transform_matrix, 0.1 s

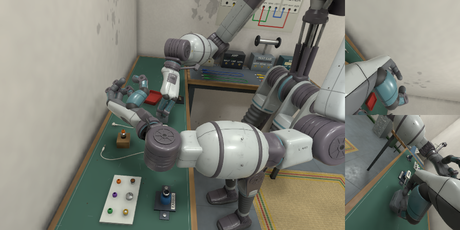R 501 -8 29, 26 -6 -96, 26 97 1, 4, tips 24 41 132, 27 75 133, 9 54 92. L 628 85 223, -24 -86 46, -81 43 39, 10, tips 24 -37 133, 26 -80 135, 8 -54 93. Camera 668 675 489, -25 -80 -55, -97 24 9
right matrix: -0.929 0.261 0.260 0.501 0.253 0.965 -0.065 -0.008 -0.268 0.006 -0.963 0.029; gripper: 0.004; thumb: 0.024 0.041 0.132; index: 0.027 0.075 0.133; middle: 0.009 0.054 0.092
left matrix: 0.530 -0.814 -0.237 0.628 0.283 0.433 -0.856 0.085 0.799 0.387 0.460 0.223; gripper: 0.010; thumb: 0.024 -0.037 0.133; index: 0.026 -0.080 0.135; middle: 0.008 -0.054 0.093

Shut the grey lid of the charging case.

right matrix: -0.931 0.259 0.257 0.499 0.248 0.966 -0.073 -0.010 -0.267 -0.004 -0.964 0.019; gripper: 0.000; thumb: 0.024 0.044 0.132; index: 0.027 0.073 0.134; middle: 0.009 0.054 0.089
left matrix: 0.530 -0.814 -0.237 0.630 0.283 0.433 -0.856 0.085 0.799 0.387 0.460 0.223; index: 0.027 -0.080 0.135
